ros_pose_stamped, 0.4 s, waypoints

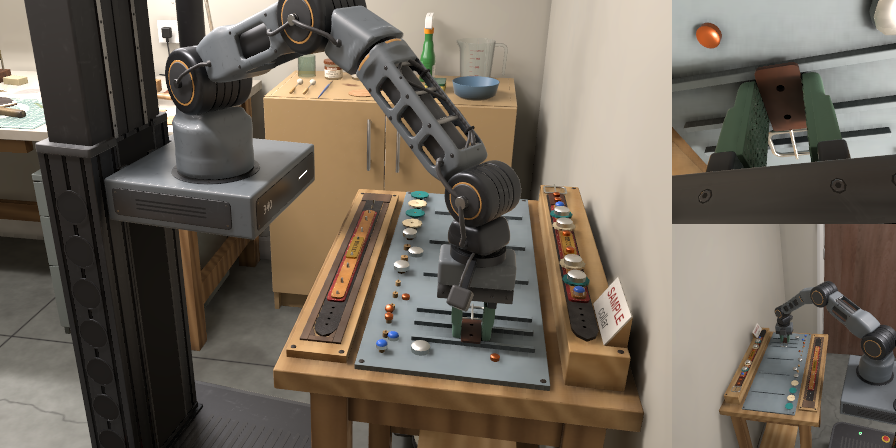R 566 -261 19, 0 0 -100, -99 -13 0, 27. Base. Camera 654 -1089 528, -29 87 -41, 95 32 -1
pose: {position: {x: 0.5664, y: -0.2608, z: 0.0190}, orientation: {x: -0.751, y: 0.660, z: 0.001, w: 0.001}}
gripper: {position: 0.0271}
base: {forward: 0.0000, left: 0.0000, turn_left: 0.000}

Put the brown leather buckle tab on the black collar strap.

pose: {position: {x: 0.5658, y: -0.2594, z: 0.0264}, orientation: {x: -0.751, y: 0.661, z: 0.001, w: 0.001}}
gripper: {position: 0.0148}
base: {forward: 0.0001, left: 0.0000, turn_left: 0.000}
